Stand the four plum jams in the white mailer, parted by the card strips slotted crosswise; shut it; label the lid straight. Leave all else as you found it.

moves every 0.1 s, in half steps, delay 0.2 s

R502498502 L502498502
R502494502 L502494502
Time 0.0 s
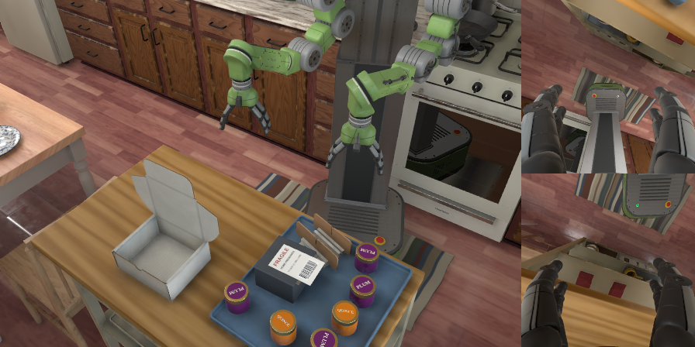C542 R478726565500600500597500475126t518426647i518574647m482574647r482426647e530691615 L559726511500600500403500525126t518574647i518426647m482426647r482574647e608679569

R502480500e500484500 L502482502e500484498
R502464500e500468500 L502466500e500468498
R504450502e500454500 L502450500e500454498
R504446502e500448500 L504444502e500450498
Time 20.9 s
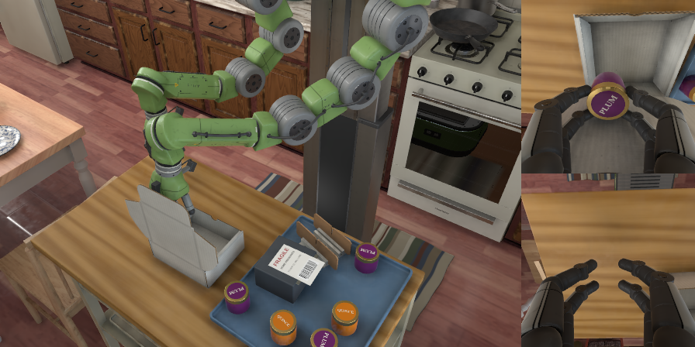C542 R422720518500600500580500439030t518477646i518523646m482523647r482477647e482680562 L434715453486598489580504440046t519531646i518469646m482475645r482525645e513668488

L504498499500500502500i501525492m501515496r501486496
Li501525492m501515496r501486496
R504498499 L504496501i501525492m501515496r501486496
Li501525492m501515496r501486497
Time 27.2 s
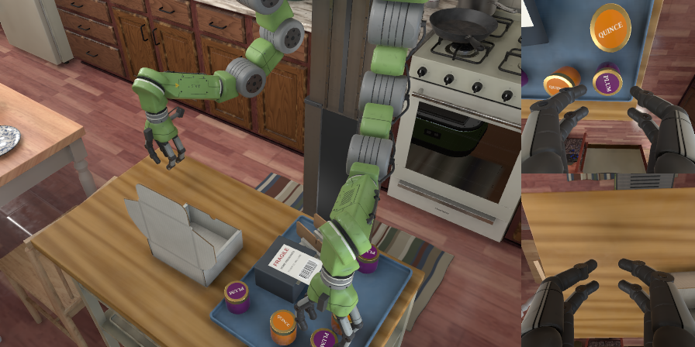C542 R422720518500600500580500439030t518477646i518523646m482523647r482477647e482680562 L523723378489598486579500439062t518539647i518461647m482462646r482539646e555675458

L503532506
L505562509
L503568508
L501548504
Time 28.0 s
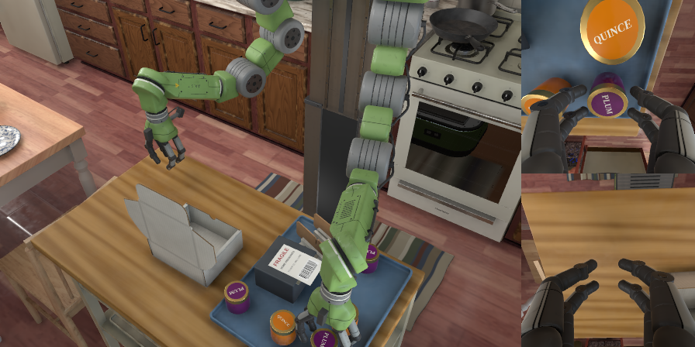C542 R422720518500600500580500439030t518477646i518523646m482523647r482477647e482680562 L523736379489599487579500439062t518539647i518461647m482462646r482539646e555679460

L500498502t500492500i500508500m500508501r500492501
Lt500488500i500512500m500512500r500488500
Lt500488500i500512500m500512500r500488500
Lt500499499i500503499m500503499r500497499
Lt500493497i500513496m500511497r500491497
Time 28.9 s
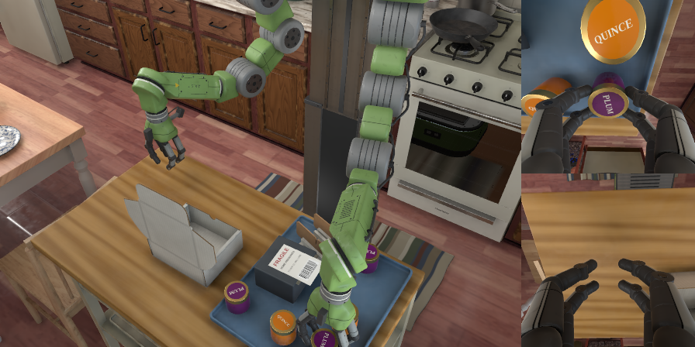C542 R422720518500600500580500439030t518477646i518523646m482523647r482477647e482680562 L523736379489599487579500439045t519531646i518470646m482472646r482529646e555679461

L495418507
L476402527
L457412551
L440438573
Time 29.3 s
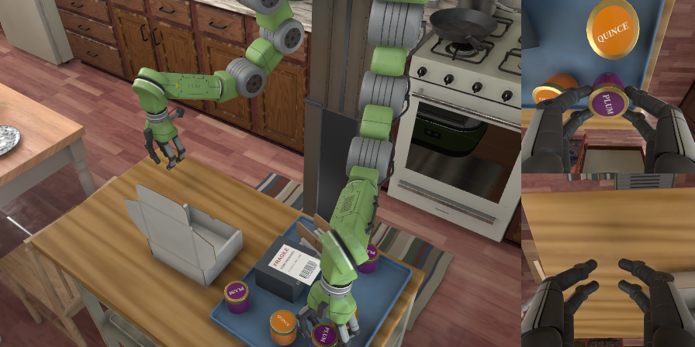C542 R422720518500600500580500439030t518477646i518523646m482523647r482477647e482680562 L523728379489598486579500439044t519530646i518470646m482472646r482528646e555678461

L429462584502498502500
L424474589
L422476589
L424476589
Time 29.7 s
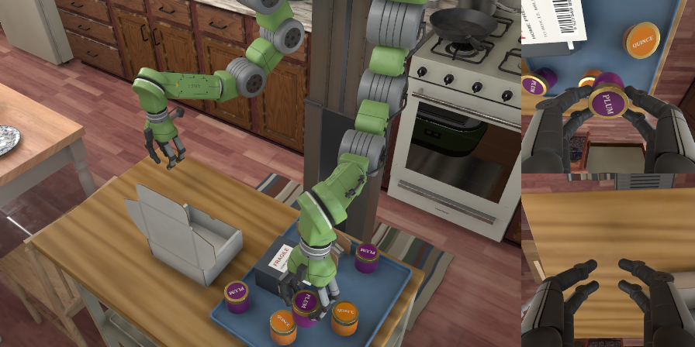C542 R422720518500600500580500439030t518477646i518523646m482523647r482477647e482680562 L511715392489598486580500440044t519530646i518470646m482472646r482528646e551678467

Re498502498 L424478589502498502500e475494537
L424480589
L424482589
L426488587504500502500
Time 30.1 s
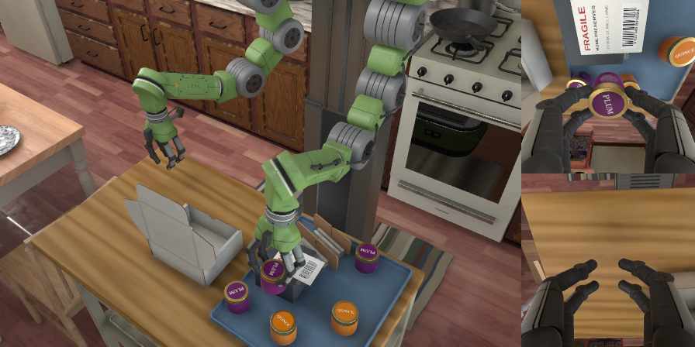C542 R422720518500600500580500439030t518477646i518523646m482523647r482477647e482680562 L495711410488598486580501441044t519530646i518470646m482472646r482528646e546679476

L424494587
L426504587
L426508587502498502500
L426508587
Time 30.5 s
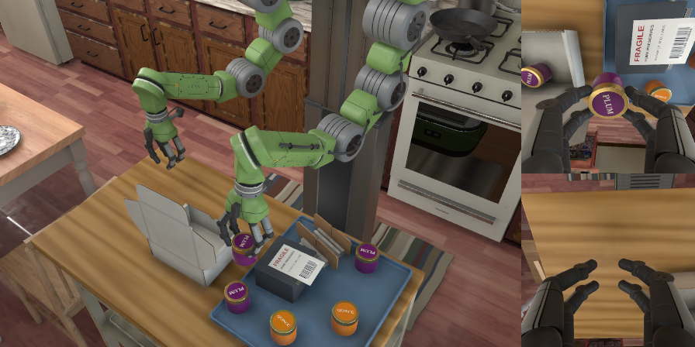C542 R422720518500600500580500439030t518477646i518523646m482523647r482477647e482680562 L479709428487598487581503441044t519530646i518470646m482472646r482528646e540678483

L426506587
L426508589502500502500
L429508586
L433508580502500502500
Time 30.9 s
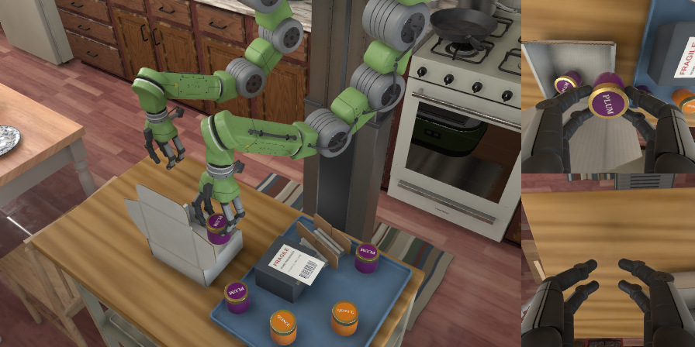C542 R422720518500600500580500439030t518477646i518523646m482523647r482477647e482680562 L463711447487598487581503442044t519530646i518470646m482472646r482528646e533679489

L443506569
L462502548502500502500
L480500528
L495498511
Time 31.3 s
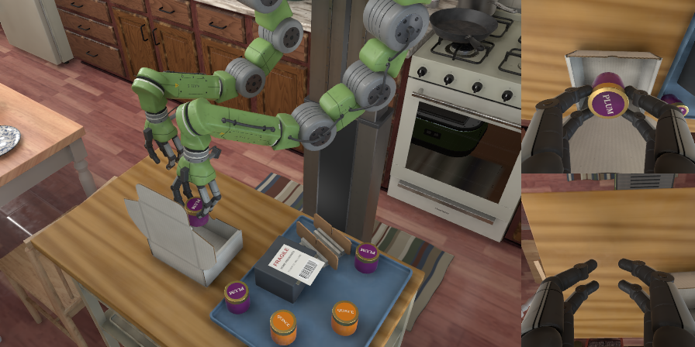C542 R422720518500600500580500439030t518477646i518523646m482523647r482477647e482680562 L448713463487598488582504442044t519530646i518470646m482472646r482528646e525678495

hold
hold
hold
hold
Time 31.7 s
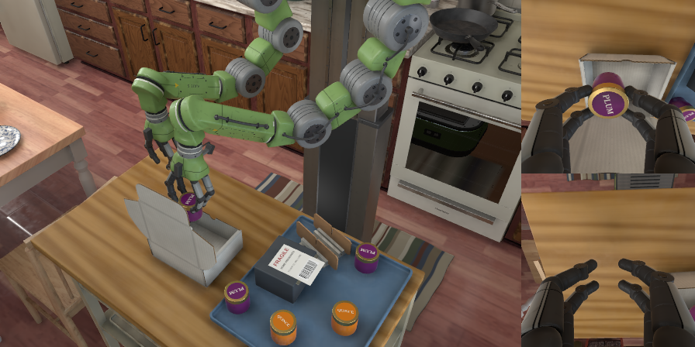C542 R422720518500600500580500439030t518477646i518523646m482523647r482477647e482680562 L445714467486598489582505442044t519530646i518470646m482472646r482528646e523677496

hold
hold
L506496499
hold
hold
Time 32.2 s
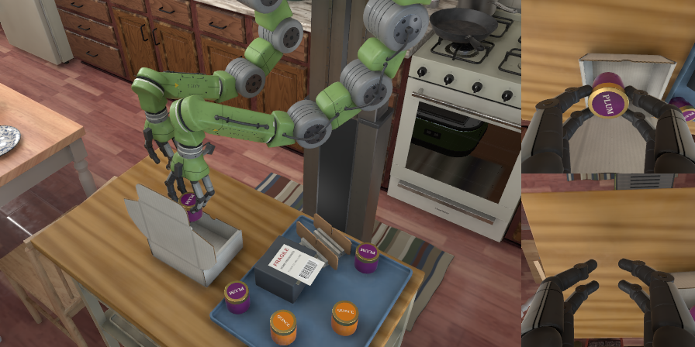C542 R422720518500600500580500439030t518477646i518523646m482523647r482477647e482680562 L445714467486598489581505442044t519530646i518470646m482472646r482528646e523677496

R504498501
Li501524492m501521494r501480494
L502514502502500502500
L502546502505498507500
L504568502507498511500
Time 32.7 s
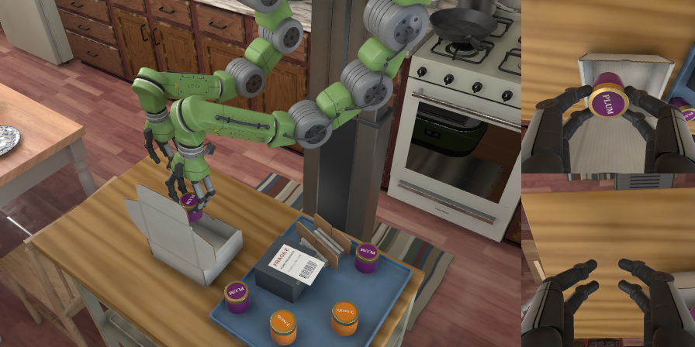C542 R422720518500600500580500439030t518477646i518523646m482523647r482477647e482680562 L445713466486598489582505442044t519530646i518470646m482472646r482528646e524677496

L506572501507500511500
L504564501505500509500
L504550501505500507500
L504534502
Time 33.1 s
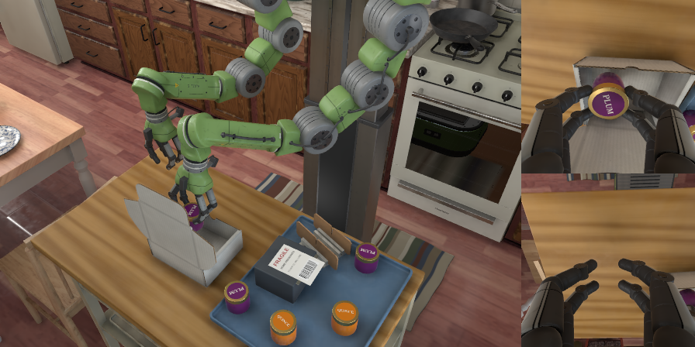C542 R422720518500600500580500439030t518477646i518523646m482523647r482477647e482680562 L445726467481598492581512443044t519530646i518470646m482472646r482528646e528683496

L504526502
L504518501500500502500t500491498i501513497m501510498r501489498
Lt500499500i500501500m500501500r500499500
L504500501t500501500i500499500m500499500r500501500
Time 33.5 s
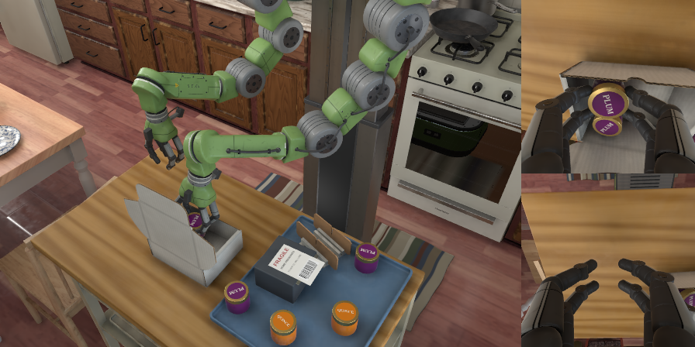C542 R422720518500600500580500439030t518477646i518523646m482523647r482477647e482680562 L445735467478597495581515444044t519530646i518470646m482472646r482528646e531686496

Lt500502500i500499500m500499500r500501500
Lt500502500i500498500m500498500r500501500
Lr500501500
L502488500
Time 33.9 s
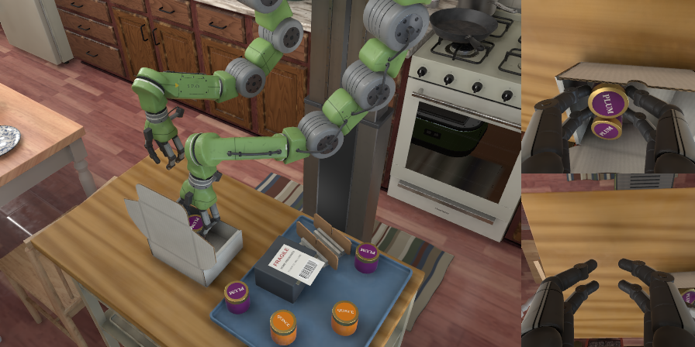C542 R422720518500600500580500439030t518477646i518523646m482523647r482477647e482680562 L445736467478597495581516443048t519532646i518468647m482470646r482530646e531686496

L502470500t500499500
L514452498502496500500t499495500i500506500m500505500r500495500
L535442494504488497500t499489500i500501500m500511500r500489500
L562450490509476491500t499488500i500499500m500512500r500489500
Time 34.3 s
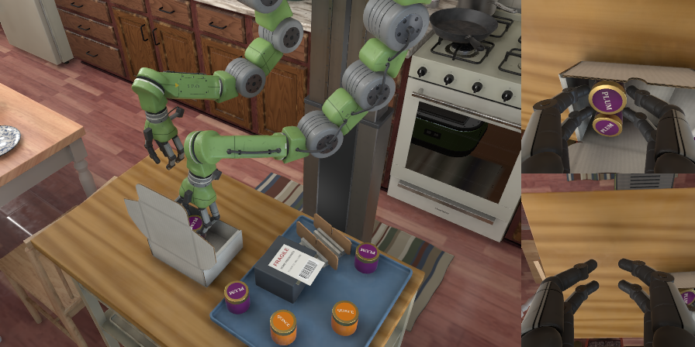C542 R422720518500600500580500439030t518477646i518523646m482523647r482477647e482680562 L445733467477597495581516444051t519533646i518466647m482469646r482531646e531686496

L589468483514462488500t500488500m500512500r500489500
L605484479516452484500t500499500i500504500m500502500r500499500
L612494478514448482500t500495498i500516497m500509497r500491497
L609498480513448479500t500496500i500505500m500504500r500497500
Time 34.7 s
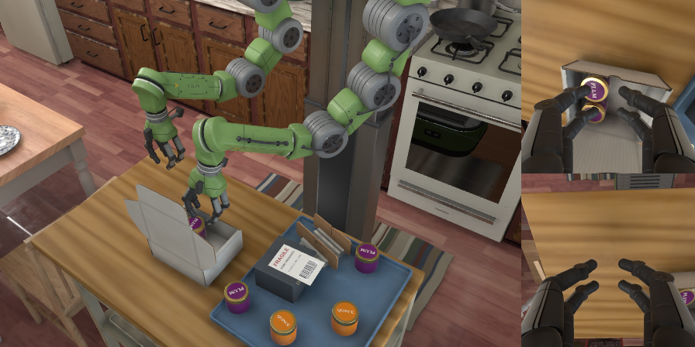C542 R422720518500600500580500439030t518477646i518523646m482523647r482477647e482680562 L456724465482598497590515458037t518520646i518467647m482480646r482520646e535686495

L609500480513448479500t500496501i500506501r500497501
L609500480511448477500t500498501i500506501r500499501
L611500480509448477500t500498499i500503499m500502499r500498499
L611500480507448477500t500491496i500513495m500513495r500487495
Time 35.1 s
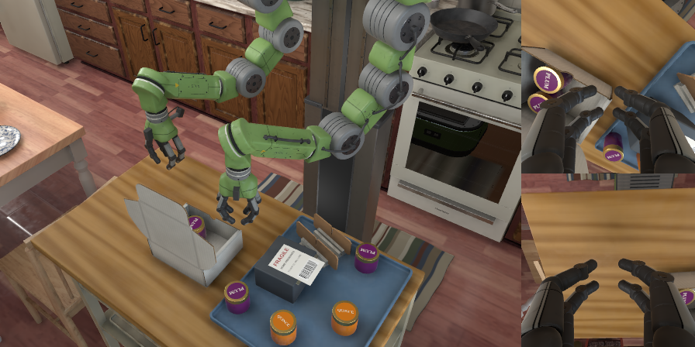C542 R422720518500600500580500439030t518477646i518523646m482523647r482477647e482680562 L479723461495600503600506495025t518516646i518475646m482486646r482515646e545687495

L611500480505448476500t500499500i500504500m500500501r500500501
L607500479503450476500i500502502m500497502
L599500482501454476500i500500503
L578500486501464480500
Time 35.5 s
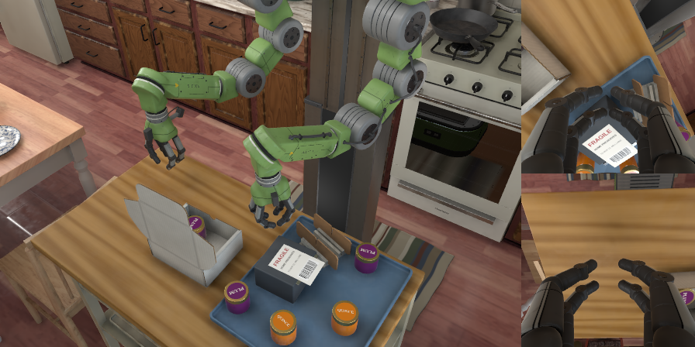C542 R422720518500600500580500439030t518477646i518523646m482523647r482477647e482680561 L499722457506600508596492527011t518511644i518484644m482492644r482509644e556680497

L551500492500476486500i500502500r500501500
L527500495499488492500m500499500
L510500499
hold
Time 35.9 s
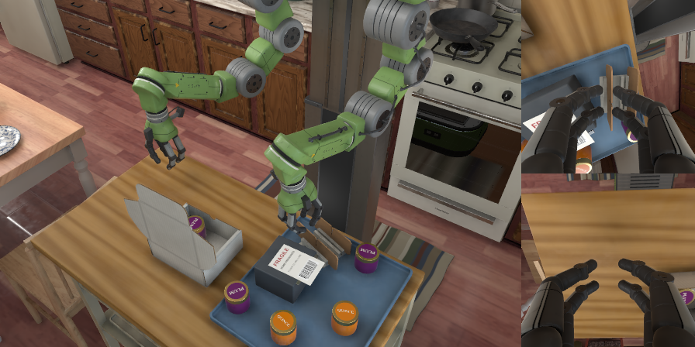C542 R422720518500600500580500439030t518477646i518523646m482523647r482477647e481680561 L518722454517598513581479555013t518514646i518485647m482486647r482514647e561673499

hold
L513518506490500513500e531510528
Re498498500 L521536509483498526500e558536554
L521542511480498528500
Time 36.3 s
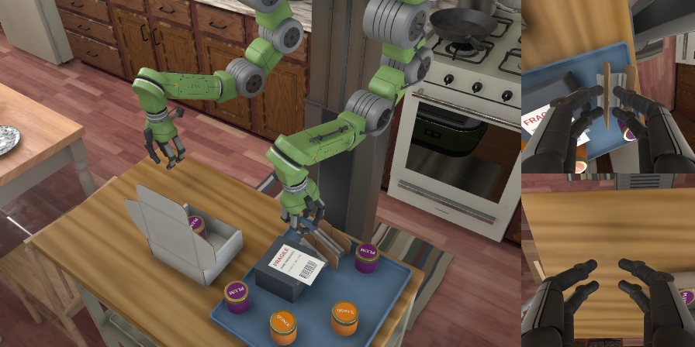C542 R422720518500600500580500439030t518477646i518523646m482523647r482477647e481680561 L519722454519597513580478556013t518514646i518485647m482486647r482514647e561673499

L517538510485500520500t500498500i500503500m500503500r500497500
L509534505493500511500t500496500i500506500m500505500r500495500
L504532501t500496500m500505500r500495500
L500520498t500496500i500506500m500506500r500495500
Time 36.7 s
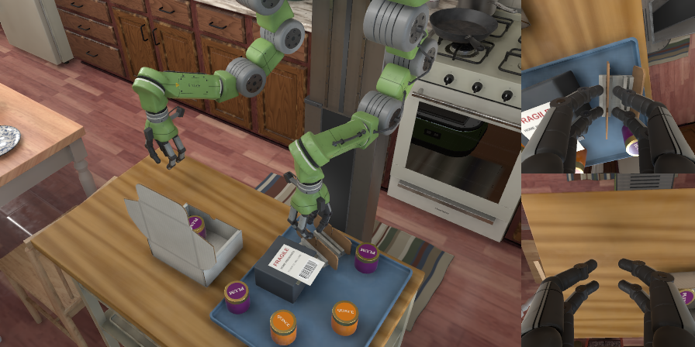C542 R422720518500600500580500439030t518477646i518523646m482523647r482477647e482680562 L522730455502600501581498558012t518514646i518486647m482486647r482514647e572681510

Lt500496501i500506500m500506500r500495500
L502500502t500496501m500505500r500495500
Lt500498499i500504498m500504498r500496498
Lt500493496i500512494m500512494r500489494
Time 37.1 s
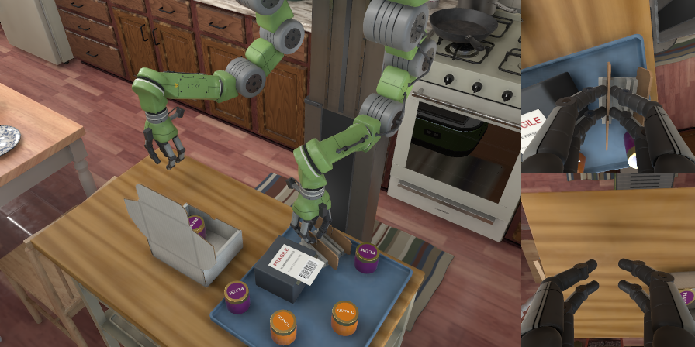C542 R422720518500600500580500439030t518477646i518523646m482523647r482477647e481680561 L522735455501600500581499558001t518509647i518492647m482492647r482509647e573684511

L502494502500500502500t500489493i500519490m500519490r500482490
L500462500t500487493i500520489m500520489r500480490
L498428500500502500500r500481490
L490416501500514500500m500519490
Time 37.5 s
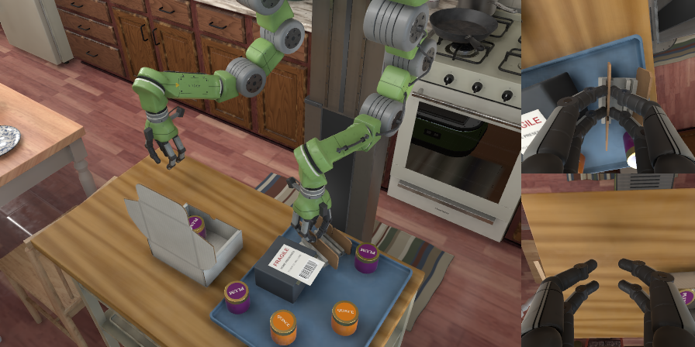C542 R422720518500600500580500439030t518477646i518523646m482523647r482477647e482680561 L522734455500600500581500558000t518508646i518493647m482493647r482507646e573684511

L480424501500528500500i500518490
L470444500500542500500
L462466497500552498500
L456482496500556500500
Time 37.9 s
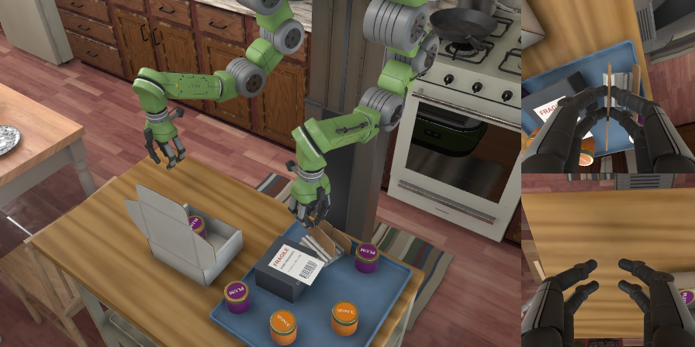C542 R422720518500600500580500439030t518477646i518523646m482523647r482477647e481680561 L520719455500600500587500550000t518507646i518494646m482494646r482507646e571677509

L454488498500556500500
L454494498500556500500
L454496498500556502500
L454496498500556502500
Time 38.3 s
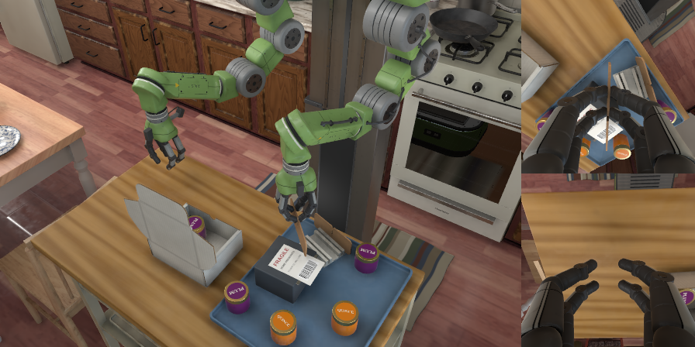C542 R422720518500600500580500439030t518477646i518523646m482523647r482477647e481680561 L511714454500600500599500513000t518507646i518494646m482494646r482507646e566672504

Re500498500 L454496500500556502500e466502480
L452496498500556502500
L452496498500556502500
L452496498500556500500
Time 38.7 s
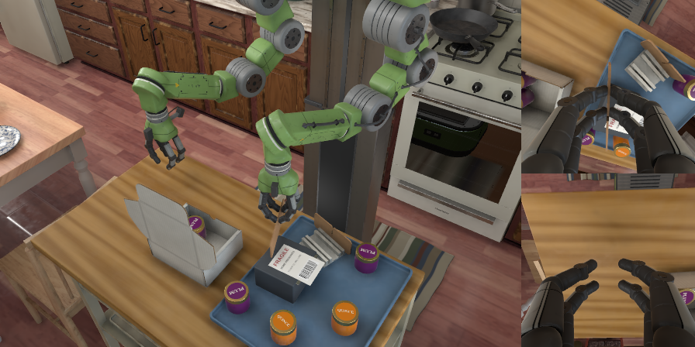C542 R422720518500600500580500439030t518477646i518523646m482523647r482477647e482680562 L501714453500600500596500472000t518507646i518494646m482494646r482507646e559670500

L454498498500558500500
L454498498500556502500
L454498498500556502500
L452498498500556502500
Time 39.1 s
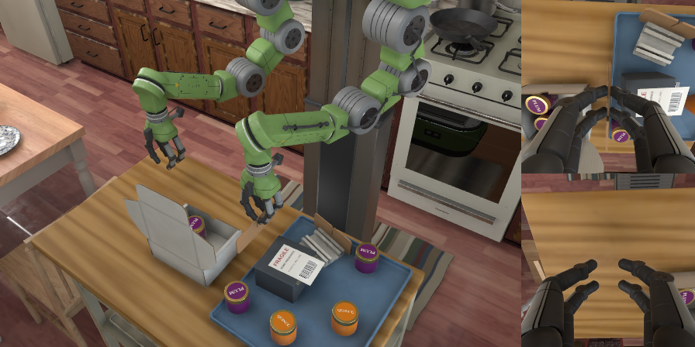C542 R422720518500600500580500439030t518477646i518523646m482523647r482477647e482680562 L490713453501600500577500436000t518507646i518494646m482494646r482507646e551668496

L454500498498556502500
L454500498500556502500
L454502498500556502500
L454500498500556502500
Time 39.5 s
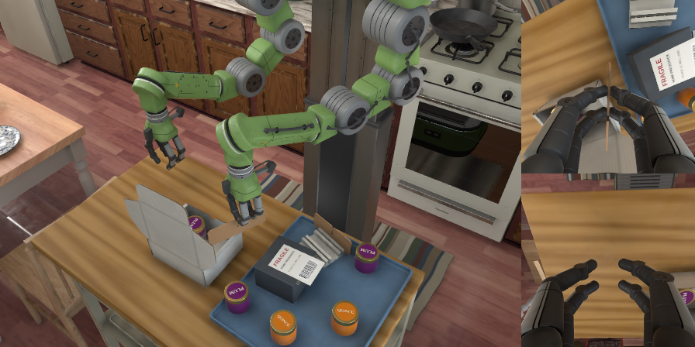C542 R422720518500600500580500439030t518477646i518523646m482523647r482477647e482680562 L480714452500600500545500411000t518507646i518494646m482494646r482507646e544665493

L454502498500556502500
L454500498500556502500
L454500498500556502500
L454500498500556502500
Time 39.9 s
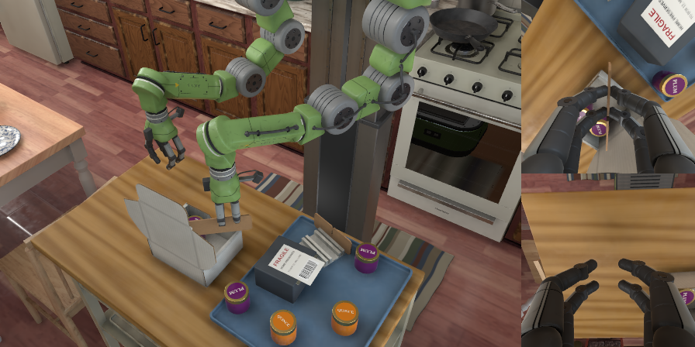C542 R422720518500600500580500439030t518477646i518523646m482523647r482477647e482680562 L470714451500600501505501400000t518507646i518494646m482494646r482507646e536662489

L454502496498556502500e461472487
L458500497498552502500e463472489
L464500499500546502500
L476500501500532502500
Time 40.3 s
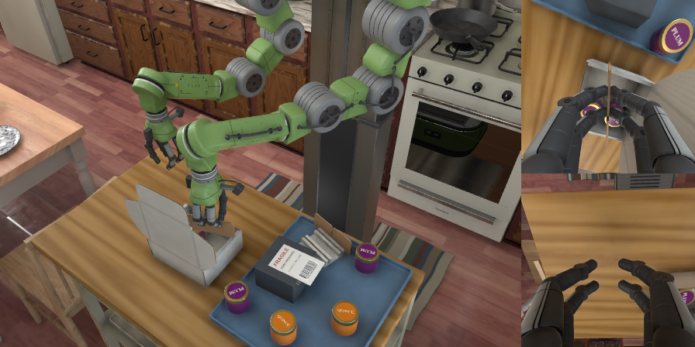C542 R422720518500600500580500439030t518477646i518523646m482523647r482477647e482680562 L461715451500600501470501405000t518507646i518494646m482494646r482507646e527658487

L488498500500518502500
L498498500
hold
hold
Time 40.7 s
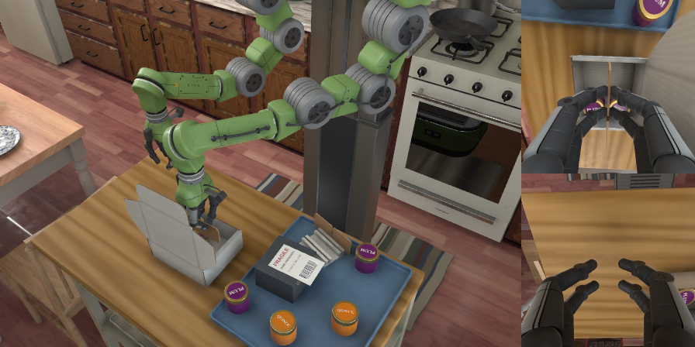C542 R422720518500600500580500439030t518477646i518523646m482523647r482477647e482679562 L453715450500600500443500418000t518507646i518494646m482494646r482507646e522654485

hold
L497524506
L493548509500498500500
L495552509
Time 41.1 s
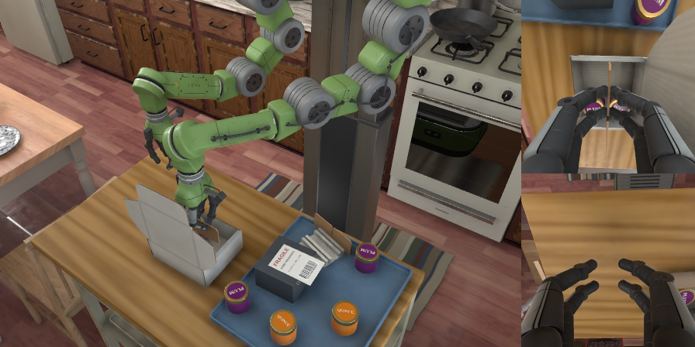C542 R422720518500600500580500439030t518477646i518523646m482523647r482477647e482679562 L453715450500600500443500418000t518507646i518494646m482494646r482507646e522654485

L499542504498498502500
L502550502
L504560501
L504550501
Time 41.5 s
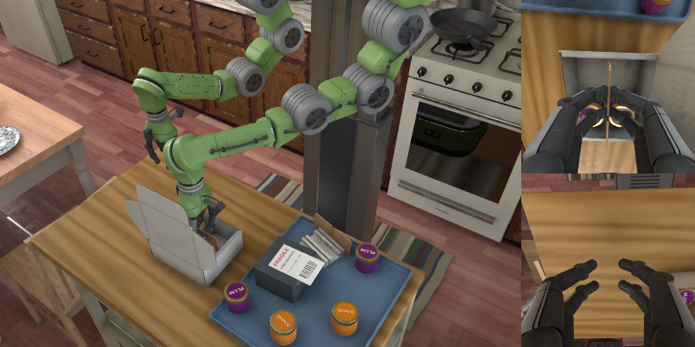C542 R422720518500600500580500439030t518477646i518523646m482523647r482477647e482679562 L451726451500600500444500417000t518507646i518494646m482494646r482507646e521659486

L504534501
L502522500
L502516500t500490495i500514493m500514493r500486493
L504508501t500497499i500505498m500505498r500495498
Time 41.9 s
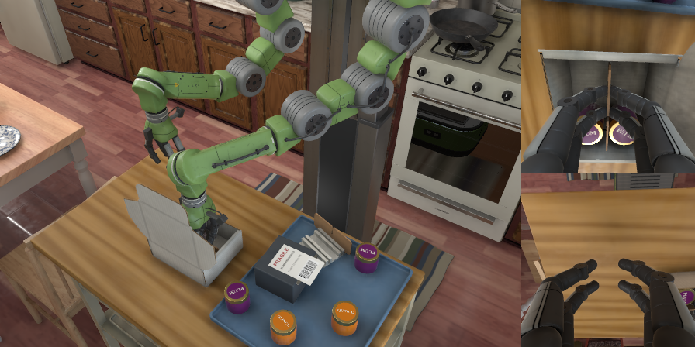C542 R422720518500600500580500439030t518477646i518523646m482523647r482477647e482679562 L452736452500600500444500417000t518507646i518494646m482494646r482507646e521663486

Lt500501500i500499500m500499500r500501500
Lt500501500i500499500m500499500r500501500
Lt500502500i500498500m500498500r500502500
Lt500502500i500498500m500498500r500502500
